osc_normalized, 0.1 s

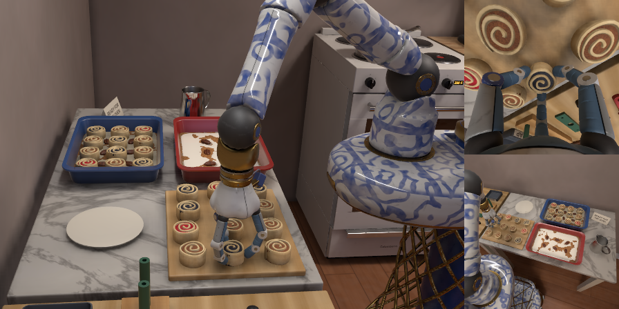R 479 235 37, 0 0 -100, -35 94 0, 43, tips 0 -29 147, 25 14 147, -26 15 147. Base. Camera 626 1088 631, -14 -90 -41, -99 14 5

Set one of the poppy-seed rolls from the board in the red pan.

[0.000, 0.000, 0.000, 0.000, 0.000, 0.000, 0.47, 0.000, 0.000, 0.000, 0.000, 0.000, 0.000, 0.000, 0.000, 0.000, 0.000, 0.000, 0.000]
